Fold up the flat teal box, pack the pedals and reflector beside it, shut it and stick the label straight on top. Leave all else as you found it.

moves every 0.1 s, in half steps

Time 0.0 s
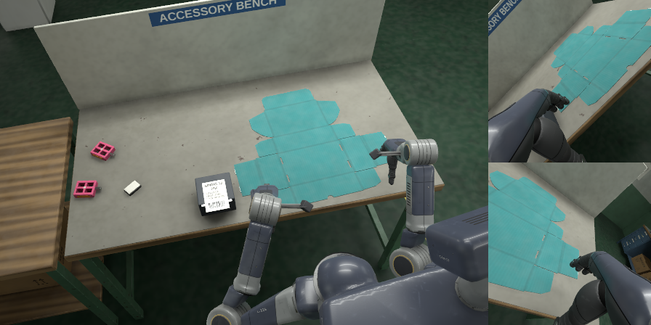C552 R595757441500600500502500600096t515488623i521606624m504606625r487607622l472604602e596761362 L502755403500600500498500400096t515512623i521394624m504394625r487393622l472396602e474755326

R501498499 L501498499
R501494499 L501492499
R503480497e500482500 L503480497e499482501
R503462497e500464500 L503464497e500466500
R503450497e499454501 L503450497e499454501
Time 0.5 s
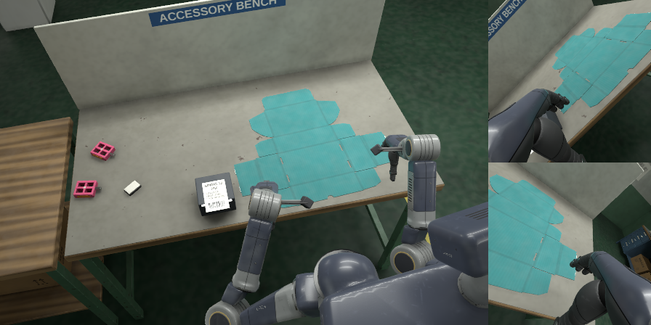C552 R595751441500600500502500600096t515488623i521606624m504606625r487607622l472604602e595757363 L502750403500600500498500400096t515512623i521394624m504394625r487393622l472396602e473751326

R503452497e500454503 L503448497e497454503
R501456499e500458500 L501456499e500458503
R501468499e501464496 L501470499e504468496
R501486499e503482494 L501486499e505484494
hold
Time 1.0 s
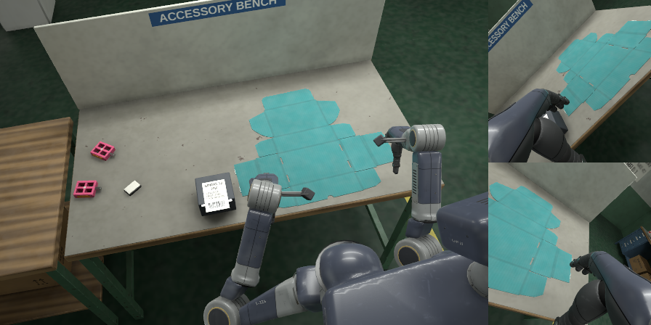C552 R595743441500600500502500600096t515488623i521606624m504606625r487607622l472604602e596747362 L502742403500600500498500400096t515512623i521394624m504394625r487393622l472396602e474741325

hold
hold
hold
hold
B507499505
B518498513
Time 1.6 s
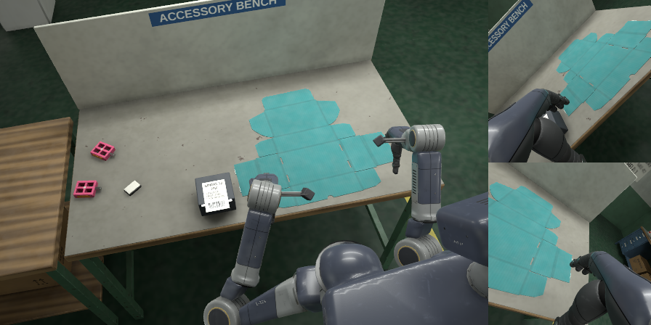C552 R595743442500600500501500600096t515488623i521606624m504606625r487607622l472604602e595747363 L502741403500600500499500400096t515512623i521394624m504394625r487393622l472396602e474742326

B530497521
B540497528
B548497534
B553496537
B553496538
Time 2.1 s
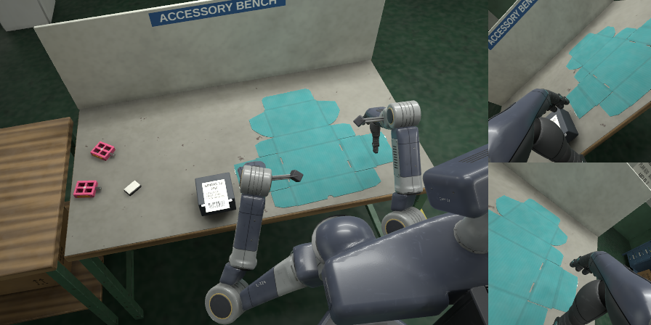C552 R581743465500600500490500600096t515488623i521606624m504606625r487607622l472604602e591747386 L493742416500600500510500400096t515512623i521394624m504394625r487393622l472396602e474742336

B551496537
B545497533
B538497527
L503496494 B527498519
B515499511
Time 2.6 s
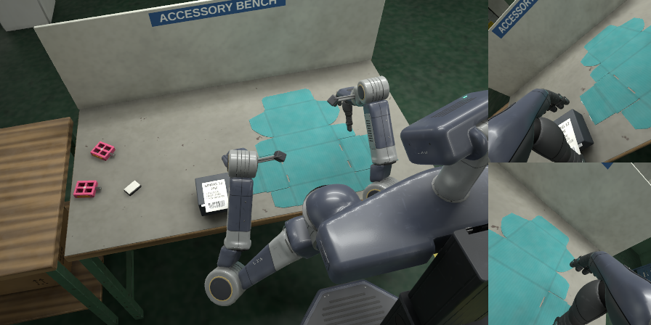C552 R565743485500600500480500598096t515488623i521606624m504606625r487607622l472604602e583747408 L484742427500600500520500402096t515512623i521394624m504394625r487393622l472396602e473742345

hold
hold
hold
hold
hold
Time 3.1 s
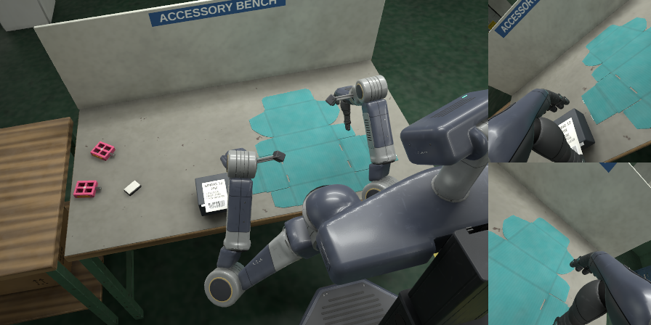C552 R564743485500600500478500598096t515488623i521606624m504606625r487607622l472604602e583747409 L483741426500600500522500402096t515512623i521394624m504394625r487393622l472396602e473742345

hold
hold
hold
hold
hold
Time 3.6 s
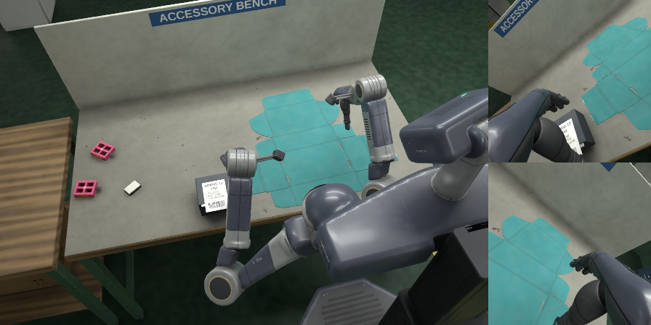C552 R564743486500600500478500598096t515488623i521606624m504606625r487607622l472604602e583747409 L483741427500600500521500402096t515512623i521394624m504394625r487393622l472396602e473741345

hold
Li498500500m500512501r500507501l500501501
Li496500500m500543488r500533498l502518507
Li495500500m501559464r502562474l505549500
Lm502546454r502556453l507563474
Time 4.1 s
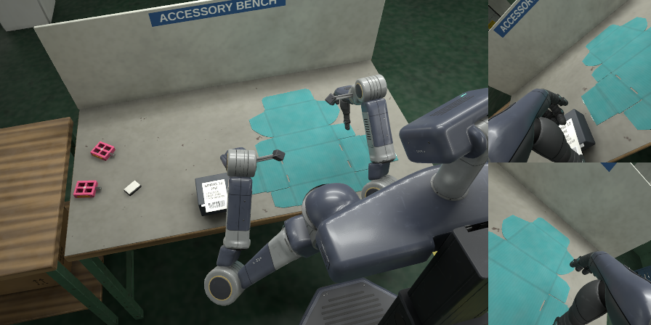C552 R564743486500600500478500598096t515488623i521606624m504606625r487607622l472604602e583747409 L483741427500600500521500402077t515512623i517395624m505446604r487443610l474430608e473741345

Li498500500m502521464r503533451l505545455
Lm501505484r502508471l503518458
Lm501502493
Lm500501495l501500496
Rm500499500 Lr500499496l501499497
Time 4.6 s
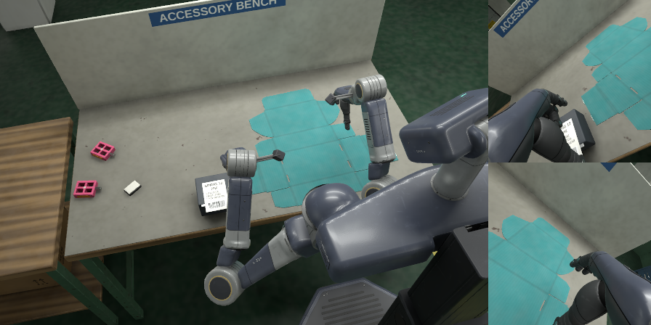C552 R564743486500600500478500598096t515488623i521606624m504606625r487607622l472604602e583747409 L483741427500600500521500402071t515512623i516395624m506457575r490461570l479462562e473741345

Ri498500500m500488501r500494501l500499500
Ri496500500m500457488r500467498l502482507 Lr500500498l500500498
Ri495500500m502442464r502438474l505451500 Lr500500499l500500499
Rm502455454r502444453l507437475
Ri498500500m502479464r503467451l505454453
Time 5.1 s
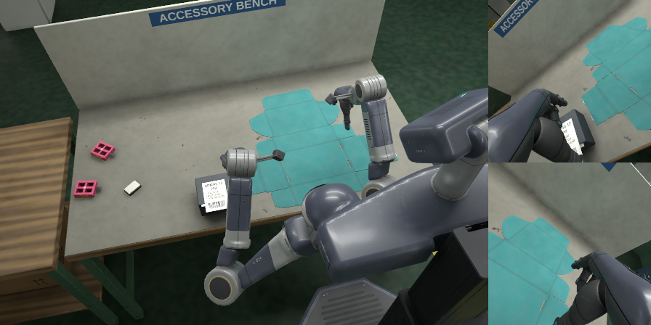C552 R564743486500600500478500598073t515488623i516604624m506547587r490543588l477545593e583747409 L483741427500600500521500402071t515512623i516395624m506457574r490460567l479461559e473741345

Rr502492471l503482460
Rm500498493l500499479
Rm500499495l501500496
R501498499r500501496l501501496
R499494501501498501500
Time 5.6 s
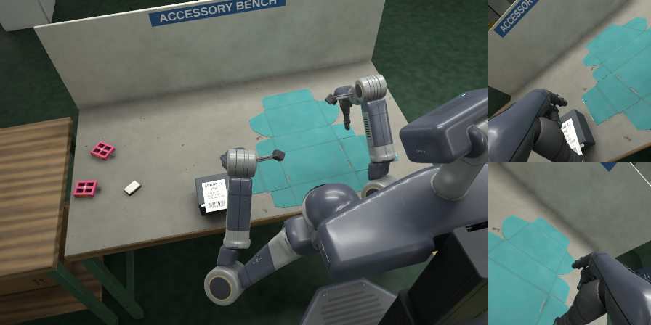C552 R564743486500600500478500598072t515488623i516605624m506544574r490540569l479538562e583747409 L483741427500600500521500402071t515512623i516395624m506457574r490460567l479461559e473741345

R492488506504494501500r500500498l500500498e503498511
R484478512509488502500r500500499l500500499e508498518
R477470517513482504500e510496525
R468464520516478504500e513494531
R461458522516474504500e517494537
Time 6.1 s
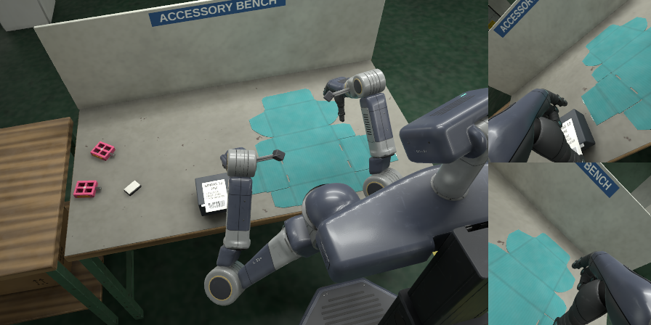C552 R556736491498599510464490593072t515488623i516605624m506543574r490540567l479539559e585746415 L483741427500600500522500402071t515512623i516395624m506457574r490460567l479461559e473741345

R456454522519470503500e522492544
R454454521521466503500e526492548
R454456518521462500500e532492551
R454462515521460498500e538488553
R454470512520460496500e545488555
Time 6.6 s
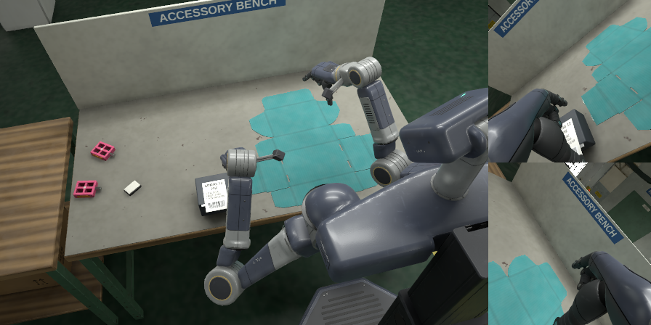C552 R543724497492596527435475571072t515488623i516605624m506543574r490540567l479539559e592743428 L483741427500600500521500402071t515512623i516395624m506457574r490460567l479461559e473741345

R459484509517460494500e552488556
R468498509512460492500e559486557
R476514508511462491500e565486554
R488530508507464490500e570484551
R499544510499466489500e574482546
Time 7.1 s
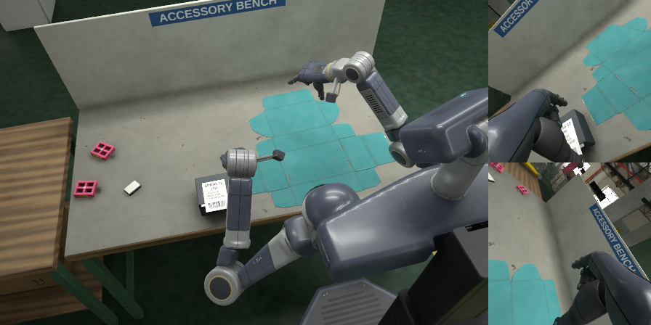C552 R535727500491594533414476544072t515488623i516605624m506543574r490540567l479539559e608739443 L483741427500600500521500402071t515512623i516395624m506457574r490460567l479461559e473742345

R515556513494472489500e576480542
R528566517491476489500e577480535
R542572519488482489500e578480528
R553574522484488491500e576478523
R562574521483492492500e573480518
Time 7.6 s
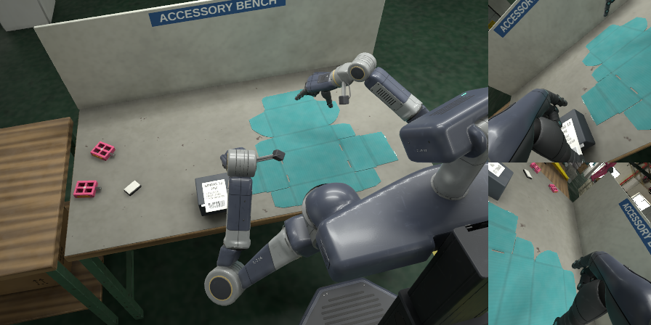C552 R545747505497598521404491527072t515488623i516605624m506543574r490540567l479539559e629733452 L483741427500600500521500402071t515512623i516395624m506457574r490460567l479461559e473742345

R568570521483496495500e570480512
R570564521481500497500e566480508
R572558519483504498500e558482504
R567552518484506499500e550484502
R562544516487506499500e541486500
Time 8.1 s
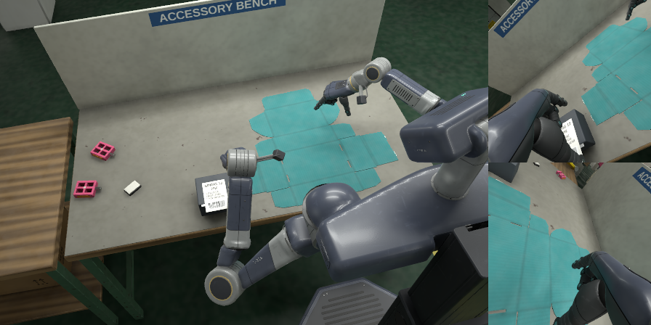C552 R562763510499600507404497529072t515488623i516605624m506543574r490540567l479539559e647729454 L483741427500600500521500402071t515512623i516395624m506457574r490460567l479461559e473742345

R554536512490506499500e534490498
R544526508492506500500e525492499
R531518504494504500500e517492499
R519510503497502500500
R508502500
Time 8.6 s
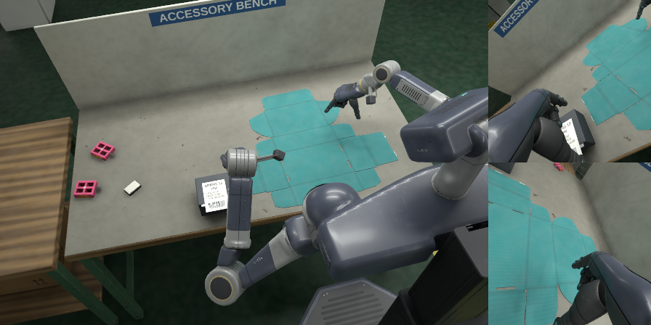C552 R572770512500600500406500534072t515488623i516605624m506543574r490540567l479539559e653727453 L483741427500600500521500402071t515512623i516395624m506457574r490460567l479461559e473741345

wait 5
R503498497
hold
hold
hold
Rt500507501i499493501 L513514536500516500500t500493501i500507501
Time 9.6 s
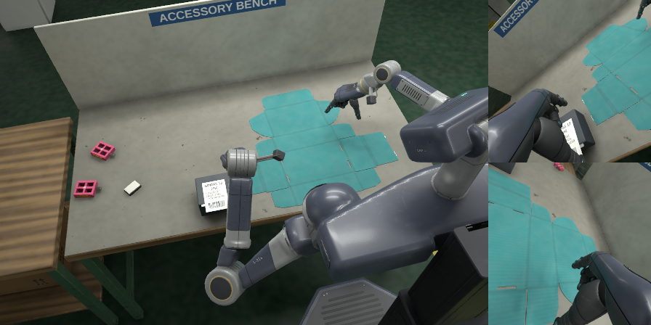C552 R572770512500600500406500534072t515488623i516605624m506543574r490540567l479539559e654727453 L483742428500600500520500402071t515512623i516395624m506457574r490460567l479461559e473742345

Rt500512501i499489501 L525530574500532500500t500488501i500511501
Rt500512501i500488501 L528538591500536500500t500488501i500512501
Rt500511498i500487493 L528536591501536501500t500489498i499514492
Rt500510492i500492495 L530536589501538501500t500490492i499508496e490494564
R503496497t500506495i500494493 L530534586501538501500t500494495i500506493e493490567
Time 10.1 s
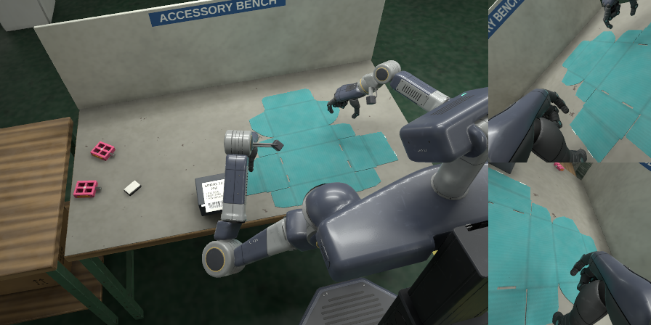C552 R572770512500600500406500534043t515507620i515586620m506543574r490540567l479539559e654727453 L490752452500600499486499401042t515493620i515414620m506457574r490460567l479461559e471742361

Rt500504494i500498496 L528534588501536501500t500496494i500501496e498490571
Rt500502499i500498500 L530534589503536500500t499498499i500502499e503490573
Rt500507498i500495500m500500499r500500498l500500499 L528536591503538500500t500493498i500505500m500500499r500500498l500500499e508488577
Rt498501498i500500499m501500500r500500499l500500501 L528536591503538500500t499499498i500500499m500499500r500500499l500500501e512484582
Rt500499498l500500501 L528536588503538500500t500501498
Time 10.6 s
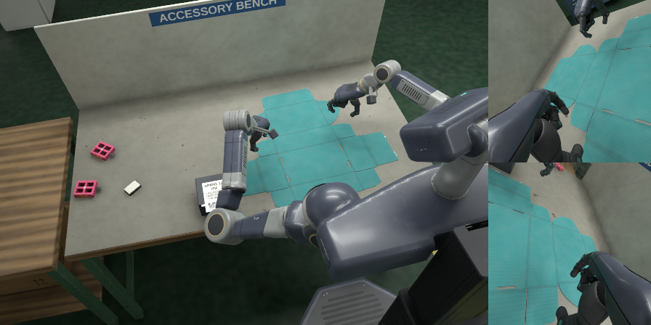C552 R573770512500600500406500534036t515512616i515582617m506543574r490540565l479539559e654727453 L497762477500600499452500412036t515488616i515418617m506456574r490460565l479461559e472738382

Rm500500501r500500501l500500501 L528534588501536501500m500500501r500500501l500500501
L530534589501536501500
L528530582503534500500
L518518552503522500500
hold
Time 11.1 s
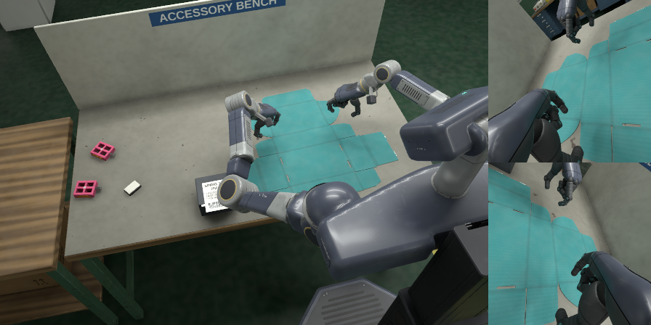C552 R573770512500600500406500534039t515509616i515584617m506543574r490540566l479539560e654727453 L503770496500600499431499428039t515491616i515416616m506457575r490460566l479461560e480733403

hold
hold
hold
hold
hold
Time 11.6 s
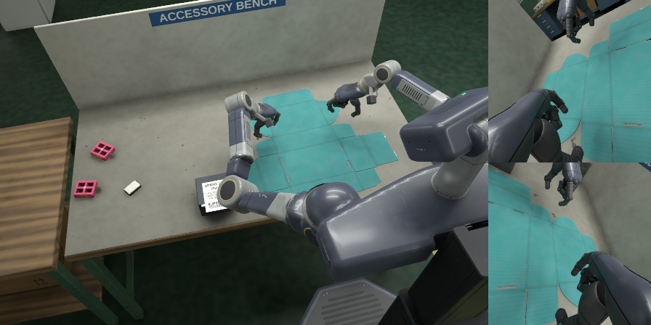C552 R573770512500600500406500534039t515509616i515584617m506543574r490540566l479539560e654727453 L503770496500600500431500428039t515491616i515416616m506457575r490460566l479461560e480733403

R501500499
hold
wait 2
R501530499 L501530499
R501562499 L501562499499500499500
R501576496 L501576499e514524499
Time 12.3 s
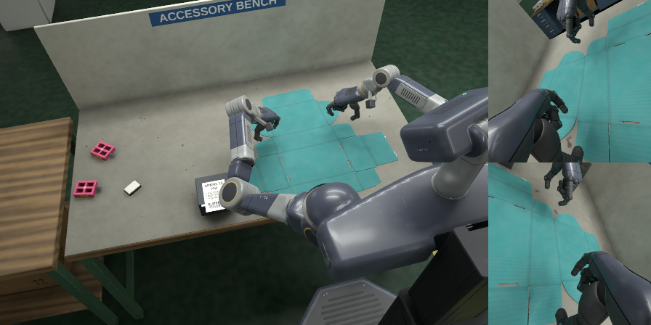C552 R573777512500600500406500534039t515509616i515584617m506543574r490540566l479539560e653730452 L503777496500600500431500428039t515491616i515416616m506457575r490460566l479461560e481736403

R501568496500502500500 L499568499
R500552497e490516493 L500552497
R500536497 L503536497
R503524497 L503524497
R507518498 L506518500
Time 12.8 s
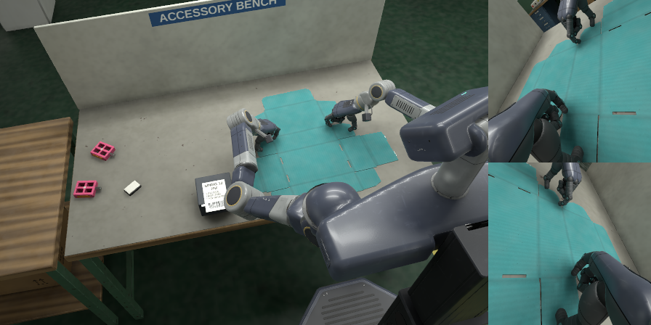C552 R573790512500600500406500534040t516509615i515584616m506543574r490540566l479539560e651735450 L503790496500600499431500428039t515491615i515416616m506457575r490460566l479461560e484740402

R520510502 L517510502
R533510506t499499500 L533510506
R540510509 L541510508
R544510511 L544510508t502499500
R546510509t498496501 L544510508t503499500
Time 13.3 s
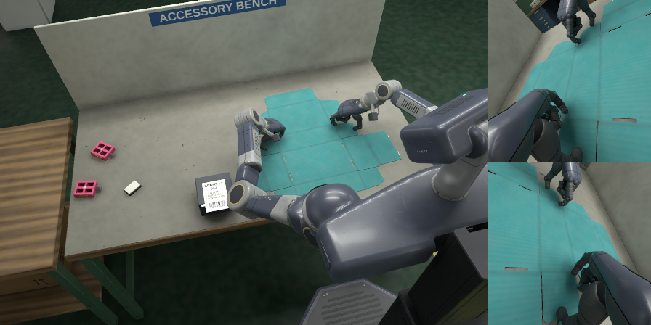C552 R578790513500600500406499534038t516512615i515586616m506543574r490540566l479539560e654736448 L508790497500600500431500428040t513491615i515416616m506457575r490460566l479461560e486740404

R546510509i500498500 L544510508i500499501
R547510508 L544510505t503499500
R543510507t499495501i500497500 L541510505t503499500i500498501
R531508504t500498501 L533510503t503499500
R520506502t501504496i500492494e506494503 L521508500t502497497i500502494
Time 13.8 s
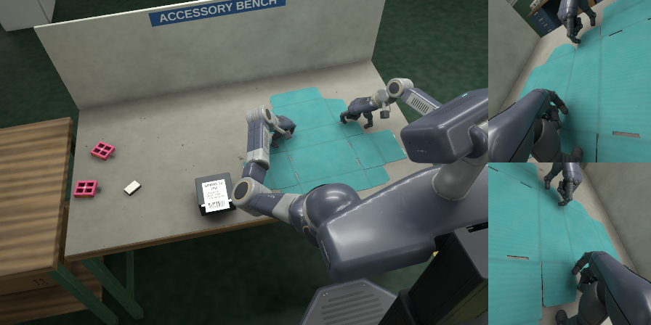C552 R588790516499600501406499534043t514507616i515586616m506543574r490540566l479539560e659737446 L519790500500600500431500428038t515491615i515418616m506457575r490460566l479461560e489741407

R514494502t502514491i501486492 L508496497t502488492i501509492e496494502
R513480501500500500500t501509499i501491500m500500499r500500499l500500499 L498482496501500499500t501488499i501510499m500500498r500500499l500500498
R515472498502500504500t501516496i502487497m500500497r500500497l500500497 L485472492505500494500t501480495i503517496m500500497r500500497l500500497
R524476497503500508500t501520494i503483493l501500497 L478476488507500493500t501478493i503520492m500500497l501500497
R530482500505500510500t500497495i500503496m500500501r500500501l500500501 L472484486508500491500t500506496i500495496m500500501r500500501l500500501
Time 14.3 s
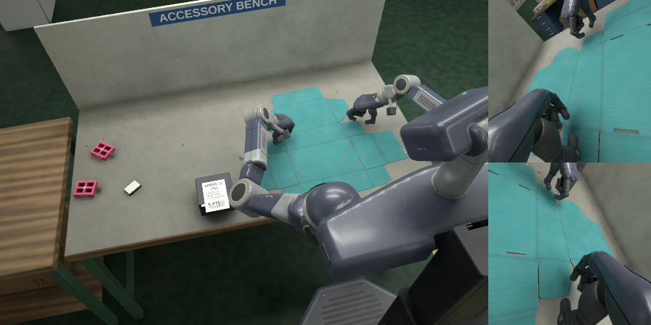C552 R593787516496600501406496534013t516527609i517566608m506544572r490540564l479539557e663737445 L517787499503600502431504428008t516469608i518437608m506457572r490460564l479461557e487741404

R531486501503500511500t500490497i499506499 L474486487508500491500t500513498i499491500
R531488501503500511500t500489500i499508502l500500502 L470488489510500492500t500511500i498490502
R528488502505500510500t501498499i500502500 L473488489510500492500t500503499i500498500m500500501
R518492501503500506500t500502500 L484492491t500499500i500499500
hold
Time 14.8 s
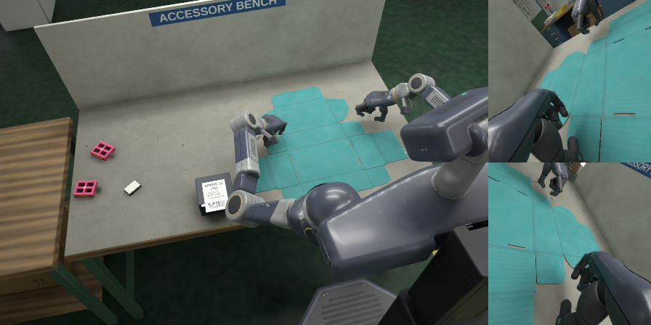C552 R599784517487599505407487534022t517521606i517572607m506544574r490540566l479539559e668740441 L511784497510599510431514429021t516479606i517428607m506457574r490460566l478461559e484744398

hold
hold
hold
hold
R501498496
L501498496
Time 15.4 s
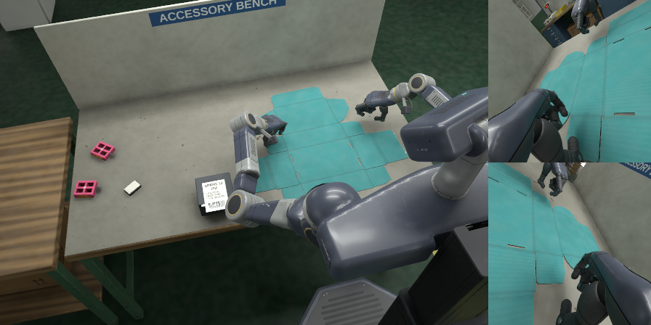C552 R600783517487599505407487534022t516521606i517573607m506544574r490540566l479539559e668740441 L511784497510599510431514428022t516479606i517427608m506457574r490460566l478461559e484744398

R500498497
hold
R500498497
hold
R487504494499500499500 L504508498496500504500
R463512488497500492500e482492516 L510524498488502510500
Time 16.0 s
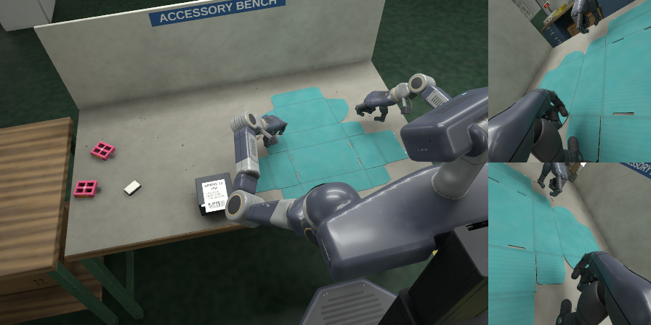C552 R599784517488599504407487534022t516521606i517573607m506544574r490540566l479539559e667740441 L511784496508599509431512428022t516479606i517427608m506457574r490460566l478461559e485744399

R444518481495500487500e474488522 L510532498485502513500
R438520482495500487500e466488523 L507530498489500512500
R445520483497500489500 L503522497
R458518484497500492500 L501518499499500501500
R473518489500500494500 L501516499
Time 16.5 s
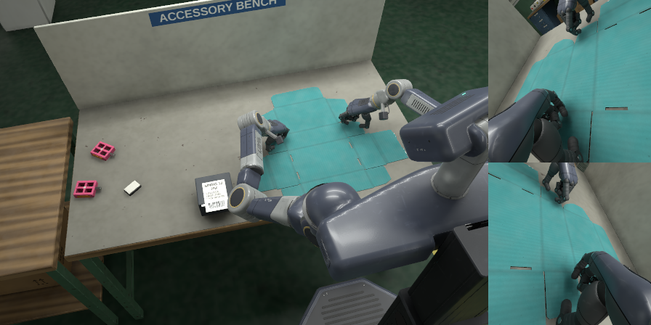C552 R586789513498600500406498534022t516521606i517573607m506544574r490540566l479539559e660737446 L512791496501600500430501428022t516479606i517427608m506457574r490460566l478461559e486743402

R488520495500500497500 L504514498
R501520499 L507514498
R506518500 L517514499
R511516502 L526514502
R523514505 L529514504e506498508
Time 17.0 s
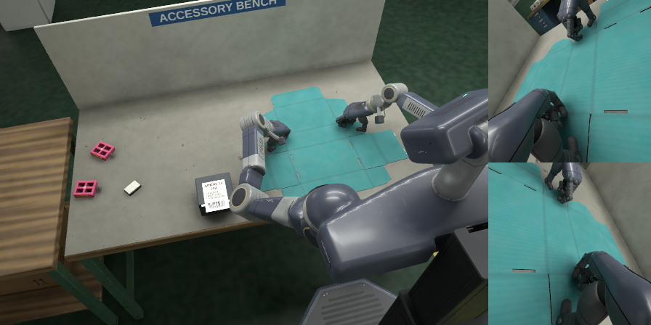C552 R584793512499600500406499534022t517521606i517573607m506544574r490540566l479539559e658739446 L514793497501600501430501428021t515479606i517429607m506457574r490460566l478461559e488743403

R534514507 L529512504
R539514508i499499502 L530512503t502500501i499497502
R540514507t499497502 L533512503
R538514505 L531512504t502501502
R531514504t499496502 L526512502t502501502i499496503
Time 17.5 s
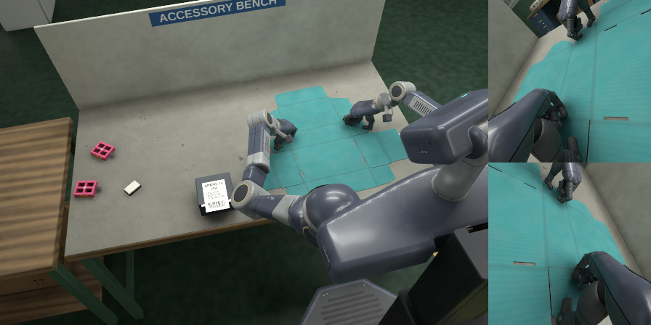C552 R591793514499600501406499534020t517523606i517572607m506544574r490540566l479539559e661739445 L520793498501600500430501428020t516478606i517429606m506457574r490460566l478461559e489742406

Ri499500502
R513514501t499495502 Lt503501502
Ri499501503 Li499496503
Rt500495502
R514516499 L510514498499500501500i499495503
R523516502t500496502 L517514499
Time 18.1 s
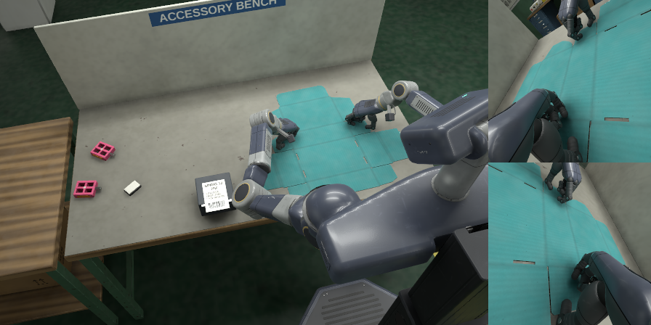C552 R592793514499600501406499534022t516521606i517572607m506544574r490540566l479539559e661739444 L522793499501600501430501428021t516479606i517429607m506457574r490460566l478461559e489742406

R527516503i499501502 L523514502t503501501
R529516504i499501502e510496498 L526514502i499494503
R524512503e508496500 L521506500t503501501
R518502501 L513492498
R513492501t500497501i499501502 L497480497501500499500i499494502
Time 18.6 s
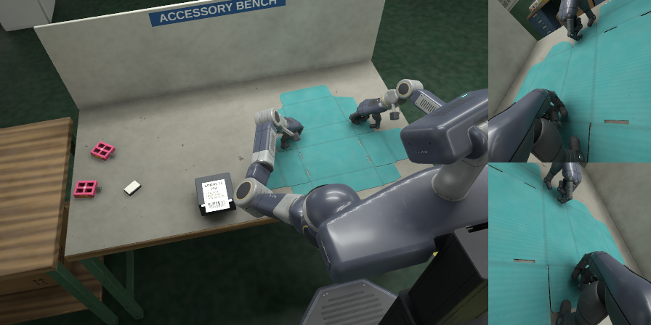C552 R596792515499600500406499534023t516520607i516573608m506544574r490540566l479539559e664738444 L526792499501600500430501428022t519479607i516427608m506457574r490460566l478461559e490742407

R508484500500500500500 L478472494504500496500t498500499
R506476500503500506500t500501499 L464470492507500493500i500503498
R507470501505500510500t500503499i500499499 L453476489510500492500t498499499i501505498
R510472504505500513500t500503499i500499498 L446480488510500492500
R513474506506500517500t500502499 L444482490509500490500e483500480
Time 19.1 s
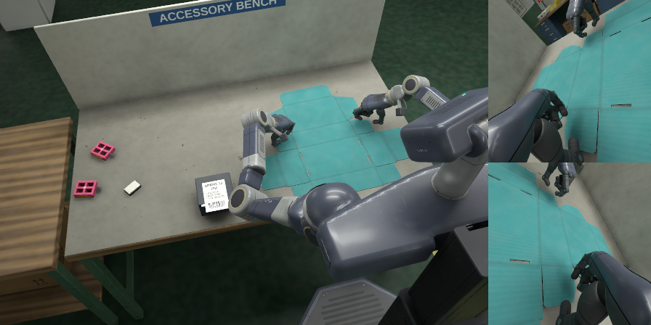C552 R599787517493600503406493534023t516520607i516573609m506544574r490540566l479539559e666738443 L516785498506600507431509429022t517479606i516427608m506457574r490460566l478461559e486743401

R512482505505500515500i500500499 L459488492507500493500
R506490503 L480494495
L497498497501500499500
L501500499
R500500497
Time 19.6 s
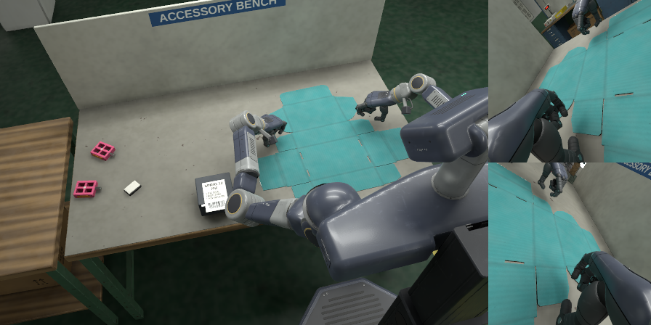C552 R600784518487599505407486534022t516521606i516573608m506544574r490540566l479539559e668740441 L510784497510599510431515429022t517479606i517427608m506457574r490460566l478461559e484744399

hold
hold
R500500497
hold
R500500497
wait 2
R506514500 L507516498
R510530501 L513532501499500501500
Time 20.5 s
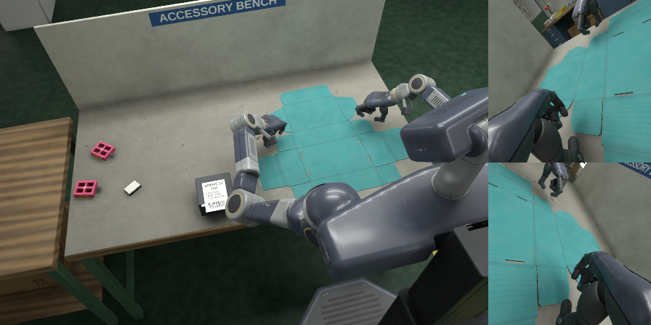C552 R600785518487599505407486534022t516521606i516573608m506544574r490540566l479539559e667740441 L511784498510599510431515429022t517479606i517427608m506457574r490460566l478461559e485744399

R506534500500502500500 L510536501
R501530499 L504530498
R500524497 L501524499
R498518496 L501516499
L501508499
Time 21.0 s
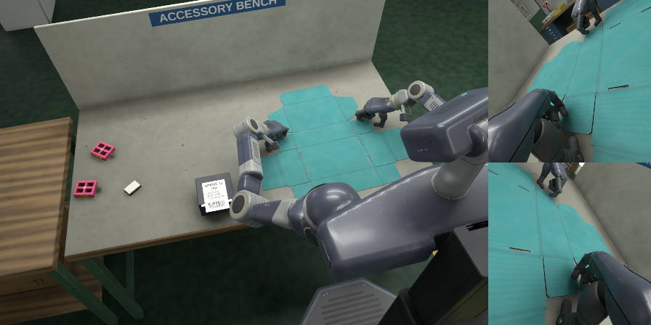C552 R601792518487599505407486535022t516521606i516573608m506544574r490540566l479539559e666743440 L512792498510599510431514429022t517479606i517427608m506457574r490460566l478461559e487746400

hold
R499508499
hold
Rt501500502
R493506496t502499502 L506506500
R487504496e499496504 L513504501
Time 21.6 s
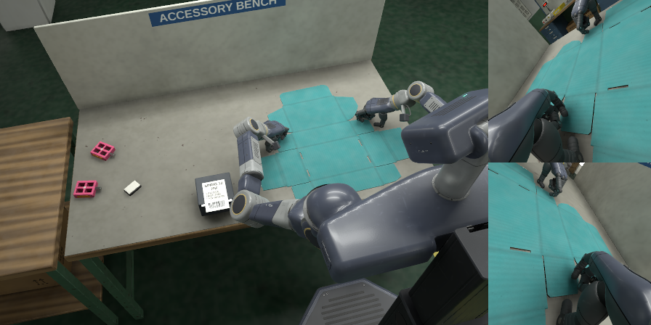C552 R601793518487599505407486535022t516521606i516573608m506544574r490540566l479539559e665743440 L512793498509599510431513429022t517479606i517427608m506457574r490460566l478461559e488746400

R484502494 L517502502t501500501
R485500492 L516498501
R488492492 L511490499
R490482493 L510480498501502499500
R488474495t503502500 L511472499t503497500
